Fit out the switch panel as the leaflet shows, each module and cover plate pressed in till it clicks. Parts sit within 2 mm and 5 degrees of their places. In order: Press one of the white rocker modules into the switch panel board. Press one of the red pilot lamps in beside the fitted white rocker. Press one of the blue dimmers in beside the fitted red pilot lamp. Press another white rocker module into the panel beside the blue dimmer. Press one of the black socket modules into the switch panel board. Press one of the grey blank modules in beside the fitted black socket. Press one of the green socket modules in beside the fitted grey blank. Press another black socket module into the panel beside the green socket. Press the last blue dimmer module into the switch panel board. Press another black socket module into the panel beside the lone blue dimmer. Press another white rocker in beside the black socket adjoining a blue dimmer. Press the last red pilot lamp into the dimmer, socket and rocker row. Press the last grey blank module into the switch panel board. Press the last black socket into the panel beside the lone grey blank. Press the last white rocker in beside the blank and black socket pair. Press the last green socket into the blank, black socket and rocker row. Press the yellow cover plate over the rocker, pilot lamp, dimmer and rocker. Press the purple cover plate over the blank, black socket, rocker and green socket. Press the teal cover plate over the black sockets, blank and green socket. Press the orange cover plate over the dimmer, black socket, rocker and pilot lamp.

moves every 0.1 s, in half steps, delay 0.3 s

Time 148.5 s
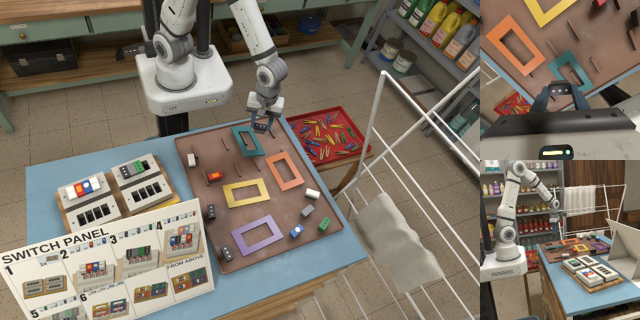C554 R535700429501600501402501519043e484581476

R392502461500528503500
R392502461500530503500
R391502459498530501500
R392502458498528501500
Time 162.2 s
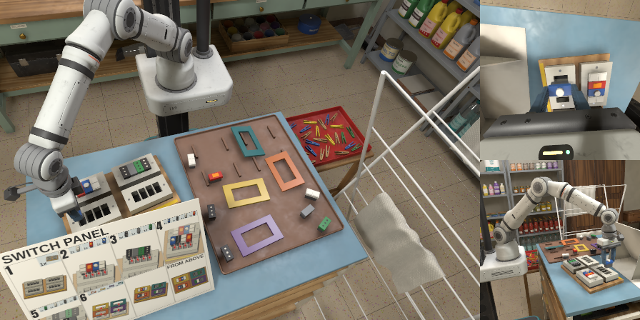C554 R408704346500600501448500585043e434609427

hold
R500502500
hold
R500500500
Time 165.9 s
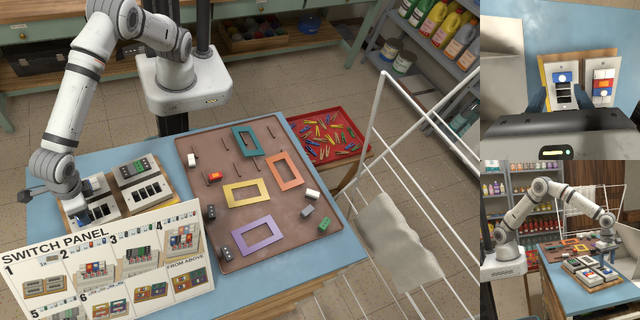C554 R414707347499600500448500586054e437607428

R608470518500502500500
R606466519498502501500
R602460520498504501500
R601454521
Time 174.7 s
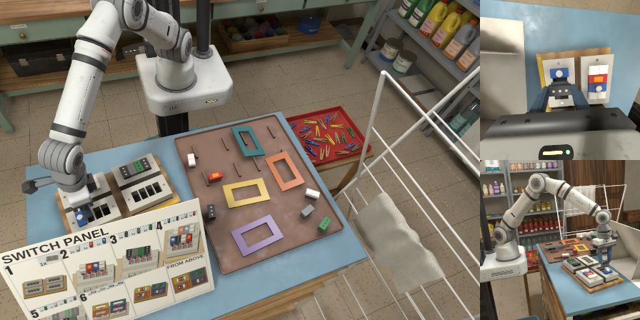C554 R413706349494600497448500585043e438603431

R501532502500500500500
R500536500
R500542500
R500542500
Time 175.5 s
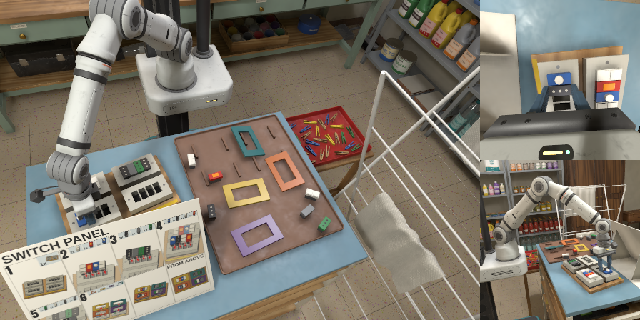C554 R413717349493600496448500585043e437608426

R501500502
R501496502
hold
hold
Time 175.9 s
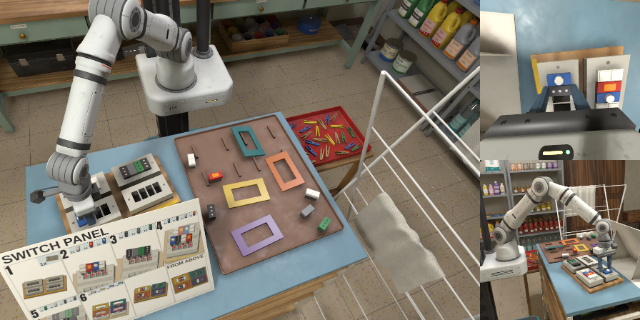C554 R412717349494600496448500585043e437608427

R501496502501500502511
hold
hold
hold
hold
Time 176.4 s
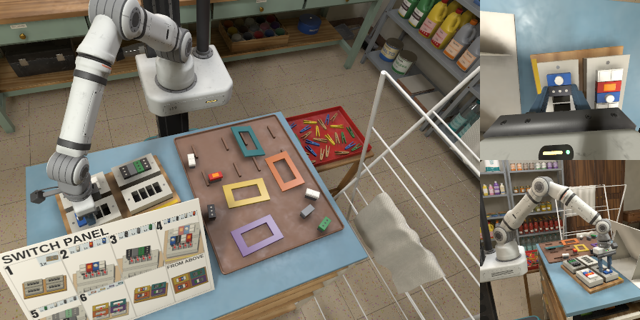C554 R412717349493600496448500585043e437608427

hold
R503488503
R505470506
R519454518500504497500
R539448535500506497500
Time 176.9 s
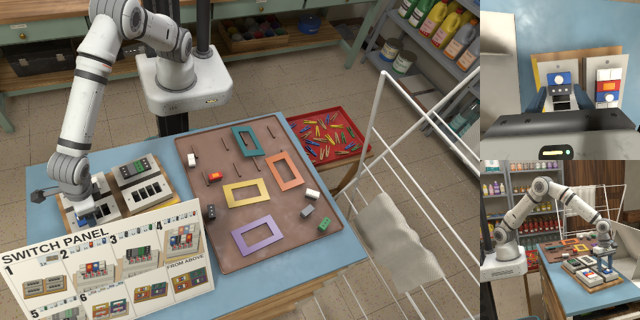C554 R413717349493600497448499585054e438608427

R559454550500508497503
R574468561502510499500
R580484568502510499500
R583496571500510497500
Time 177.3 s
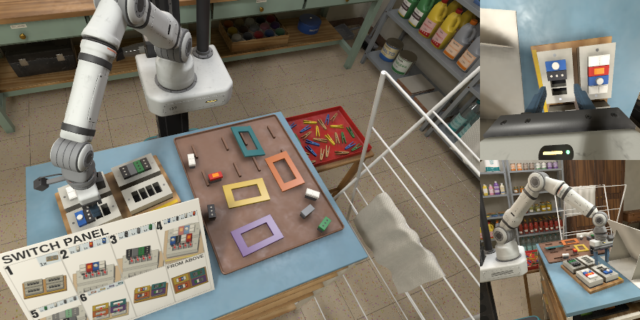C554 R417709353494600497450500587054e440602432

R583502571502512496500
R583504571502512496500
R583504571502510496500
R583502571502510496500
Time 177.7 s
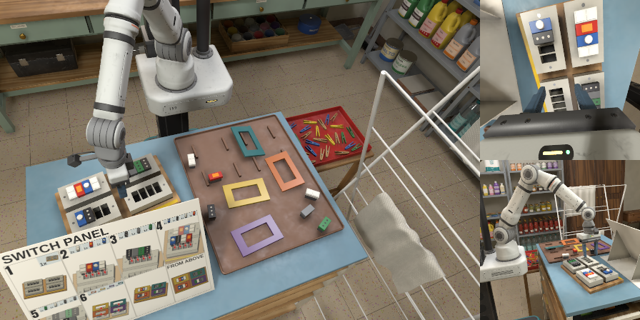C554 R435705369495600497457500590057e448592443

R583502571502512496500
R581504570502512496500
R583506571502512496500
R581510570502510496500
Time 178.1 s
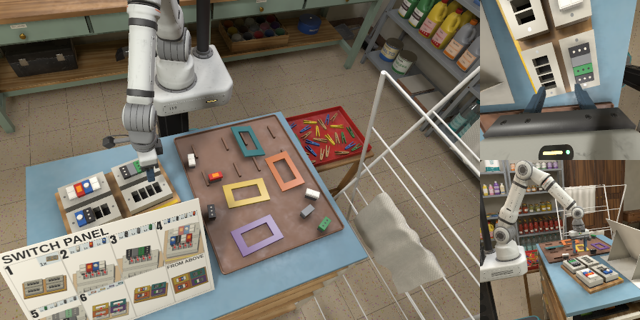C554 R453705383497600498465501594057e455585453

R578518565503510497500
R569526559503510497500
R552534545
R531538526500504497500
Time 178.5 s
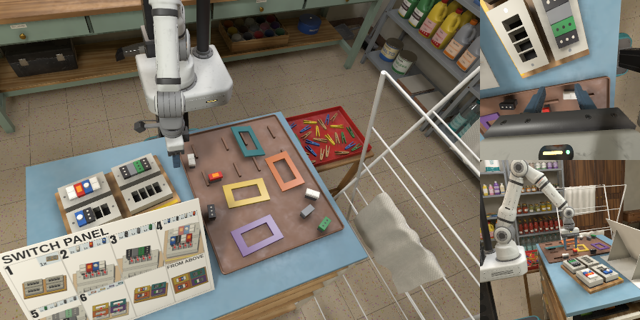C554 R470707398499600499473501596057e461581462

R513534512
R505522503
R501514502500500500500
R500510500
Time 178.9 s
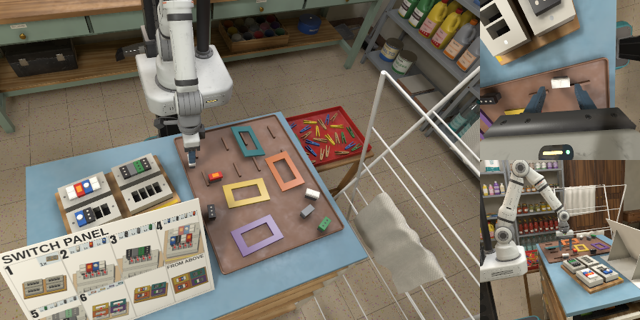C554 R480713406500600500477500597057e466582462

R499508498
R500504500
R500502500
hold
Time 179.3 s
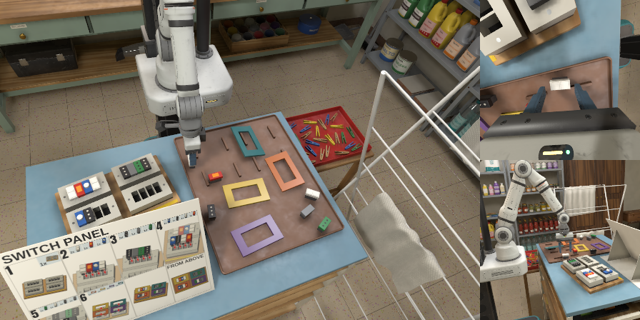C554 R480718406500600500477500597057e467583460

hold
hold
R501512502
R501524502
R501526502
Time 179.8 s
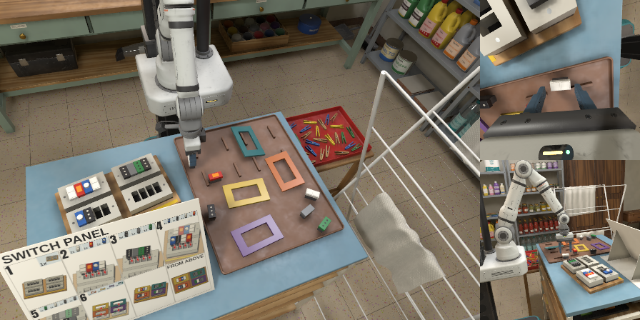C554 R480718406500600500477500597057e467583459

R500520500
hold
hold
hold
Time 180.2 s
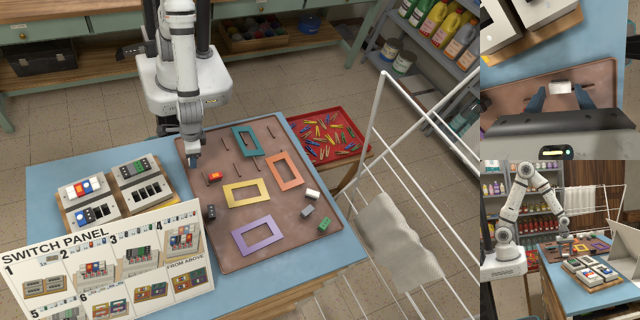C554 R481722407500600500477500597057e468585456

hold
R500500500500498500477
hold
hold
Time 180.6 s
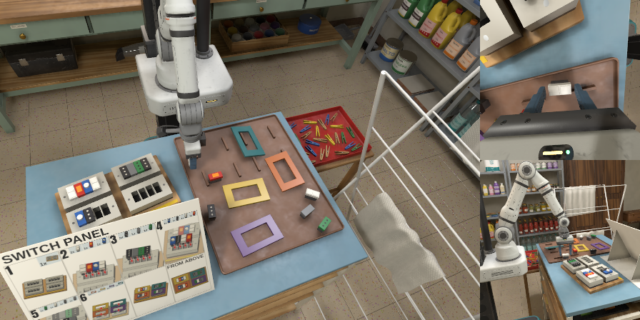C554 R481723407500600500477500597057e468585455

hold
hold
hold
R500488500
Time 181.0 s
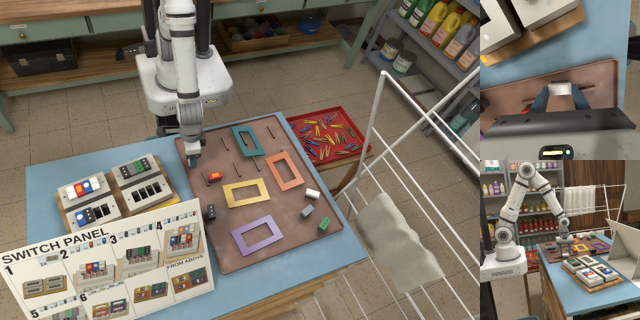C554 R481723407500600500476500597044e468585455

R499468498
R492446494
R484426487500498500500
R471420475500496500500
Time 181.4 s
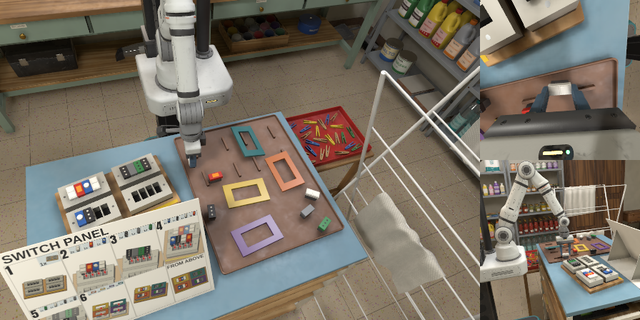C554 R481722407500600500476500597043e468585455

R455424460501494502500
R439440445501492502500
R427460434501490502500
R420480432500488500500
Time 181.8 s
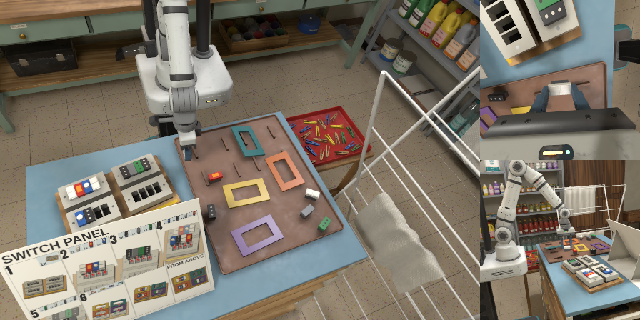C554 R476706403500600499475501597043e464580465

R419492430500488500500
R419500430498488501500
R419502427498488501500
R419502427500488503500
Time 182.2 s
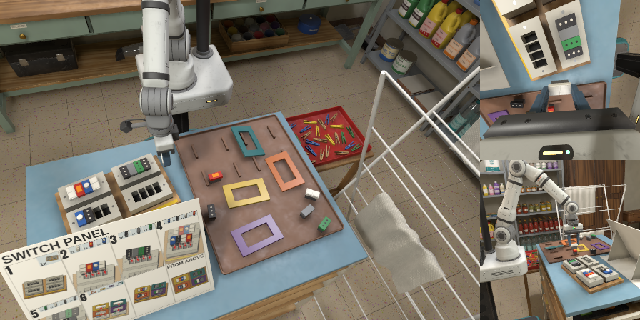C554 R460699389501600500467500594043e459581463

R419502427500490503500
R419502430498490501500
R419502430500488500500
R421504430500488500500
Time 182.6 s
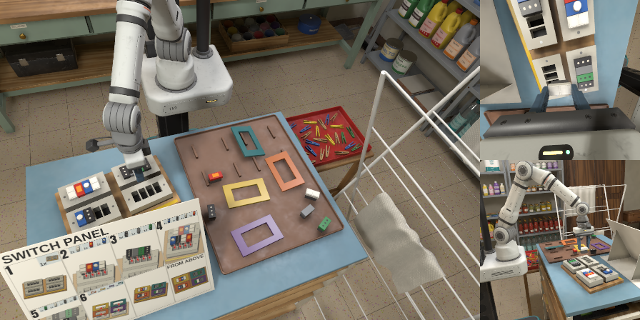C554 R443699374500600501459499591043e453586452

R427508434498490501500
R439514447498492501500
R456518464498494501500
R475520477
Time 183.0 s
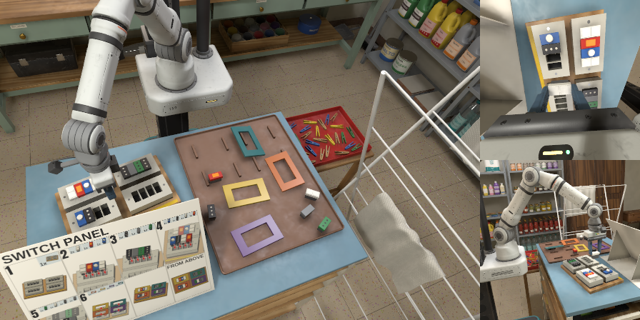C554 R426700359500600501452499588043e445595440

R489518491
R499512498
R500508500
R500506500
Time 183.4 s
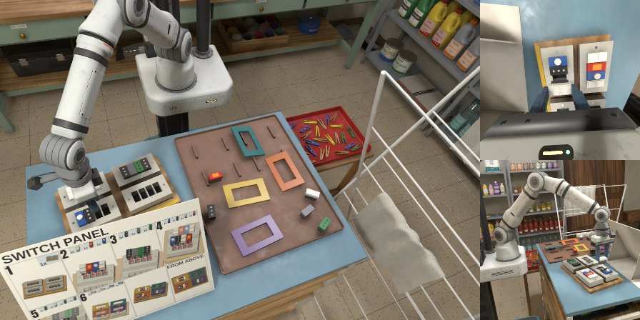C554 R418703352500600500449500586043e440602433

R500506500
hold
hold
hold
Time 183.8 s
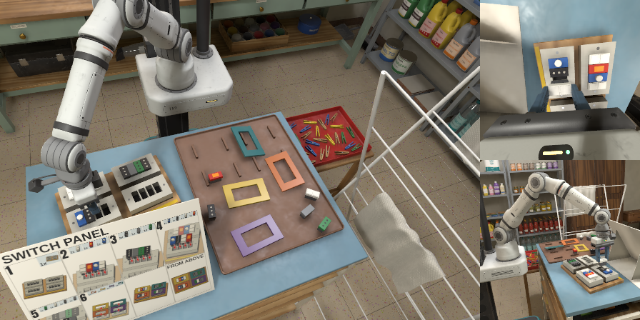C554 R418705352500600500449500586043e439602432

hold
R501512502500498500500
R501524502502498499500
R500530500502498499500
R497528500
R498532501
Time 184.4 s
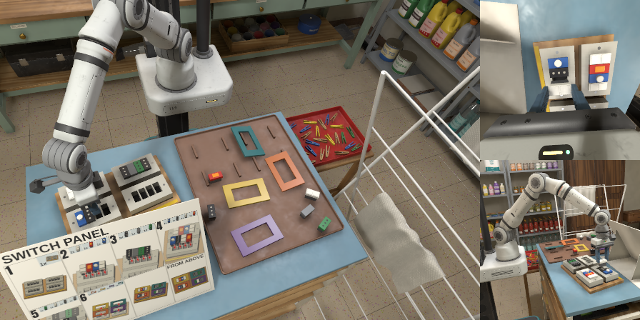C554 R418706352500600500448500586043e439603431

R501536502
R501542502
R501542502
R500536503
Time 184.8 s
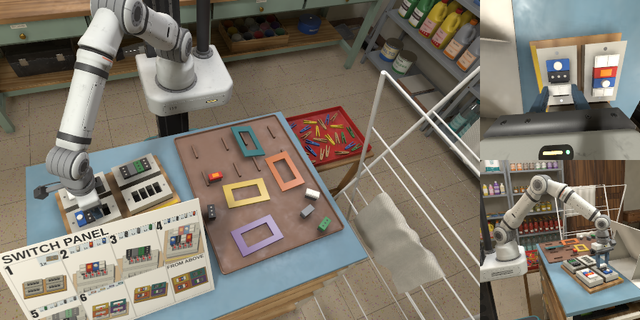C554 R418713352500600501447500585043e438606429

hold
hold
R501512502
R501500502
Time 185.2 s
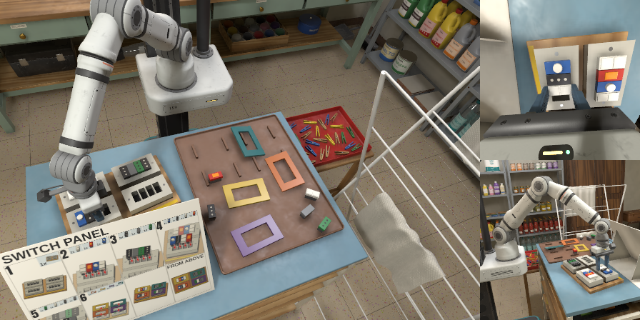C554 R418717352500600500447500585043e438607427

R501498502
hold
hold
R501498502500500500511
hold
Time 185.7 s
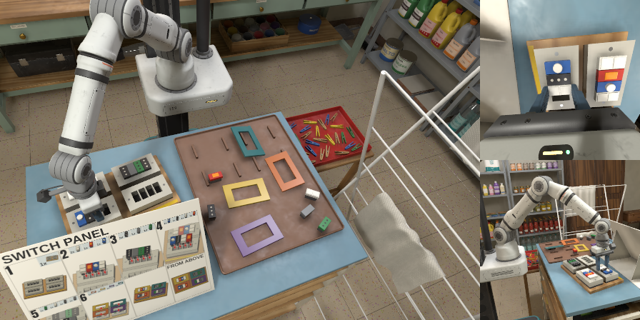C554 R418717352500600500447500585043e438607427

hold
hold
hold
hold
R503488503
